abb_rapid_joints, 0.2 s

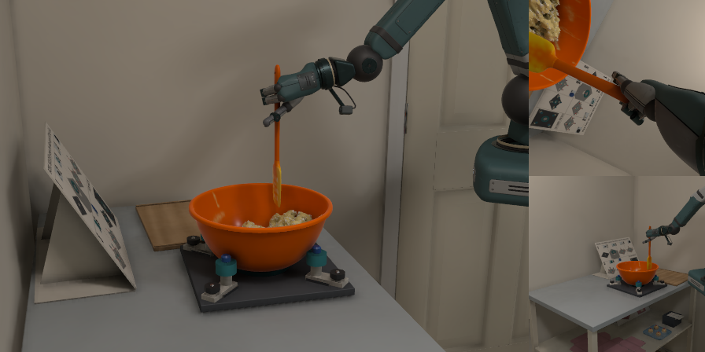R joints -31 12 125 -35 -76, 588 281 344, 94 -12 -33, 15 99 6, 0, tips 66 96 79, 23 46 57, 5 45 53. Torso joints 712. Base. Camera 29 1611 606, 36 -89 -28, -93 -38 0
MoveAbsJ [-30.7,12.4,125.5,-34.6,-75.6], vmax, fine, tool0;
g_MoveTo 0.0;
Set_thumb [65.5,95.6,78.7];
Set_index [23.4,46.3,57.3];
Set_middle [5.1,45.1,53.5];
Set_torso [712.3];
Set_base [0.0,0.0,0.0];

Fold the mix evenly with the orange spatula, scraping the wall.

MoveAbsJ [-27.1,9.4,132.3,-39.7,-73.1], vmax, fine, tool0;
Set_thumb [64.6,95.6,79.9];
Set_index [23.5,48.2,55.1];
Set_middle [5.1,48.1,52.3];
